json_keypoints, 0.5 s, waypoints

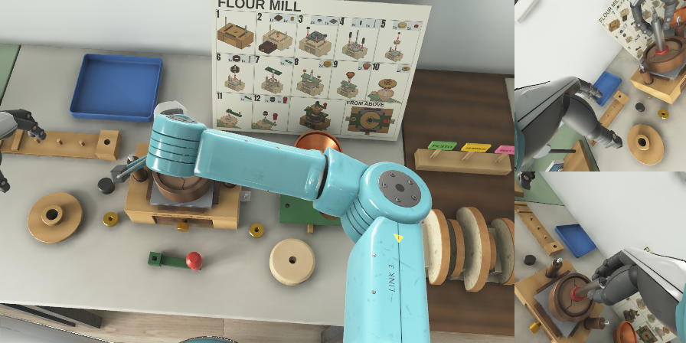R 473 25 211, 1 0 -100, 97 26 1, 16, tips 15 28 125, 24 60 126, 7 58 126. L 423 275 232, 0 0 -100, -97 26 0, 88, tips 15 5 125, 24 -98 126, 6 -98 126. Base. Camera 111 -128 918, 42 1 -91, 6 -100 2
{"right": {"points": [472.8, 24.5, 330.5, 455.9, 20.0, 210.4, 491.0, 29.4, 210.6], "thumb": [15.1, 27.7, 125.0], "index": [24.1, 60.0, 125.5], "middle": [6.7, 58.2, 126.4]}, "left": {"points": [422.6, 275.7, 351.7, 370.6, 289.3, 231.7, 474.6, 261.3, 231.7], "thumb": [15.5, 4.7, 124.6], "index": [23.8, -97.9, 125.6], "middle": [6.1, -98.1, 125.5]}, "base": [0.0, 0.0, 0.000]}

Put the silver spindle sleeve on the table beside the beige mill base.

{"right": {"points": [472.6, 24.4, 341.3, 463.5, 22.0, 221.2, 482.9, 27.2, 221.4], "thumb": [16.4, 45.1, 120.5], "index": [22.3, 51.0, 123.1], "middle": [5.8, 52.4, 122.6]}, "left": {"points": [422.6, 275.7, 351.7, 370.5, 289.3, 231.7, 474.6, 261.2, 231.8], "thumb": [15.8, 5.5, 124.5], "index": [23.8, -97.8, 125.6], "middle": [6.1, -98.3, 125.5]}, "base": [0.1, 0.0, 0.000]}
